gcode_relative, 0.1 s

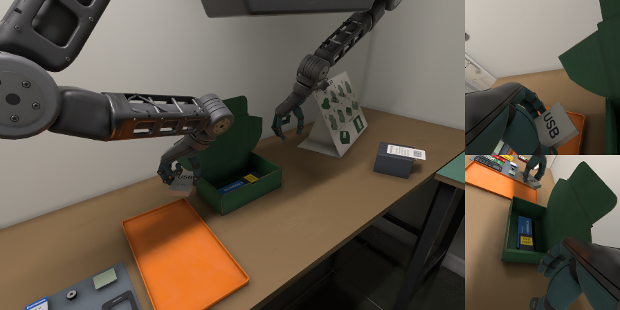R 166 -197 157, -8 -16 -98, 43 88 -18, 42, tips 14 18 124, 23 75 125, 7 75 125, -10 40 66. L 140 217 131, 0 0 -100, -67 -74 0, 51, tips 15 -11 124, 24 -77 125, 6 -77 125, -10 -42 56. Base. Camera -444 401 513, 76 -45 -46, -53 -85 -4

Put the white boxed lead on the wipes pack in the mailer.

T1 G91 G1 X0.0 Y0.0 Z0.0 A0.0 B0.0 C0.0 S42.2
T2 G91 G1 X0.7 Y-12.7 Z-0.2 A0.1 B0.0 C-4.0 S36.0
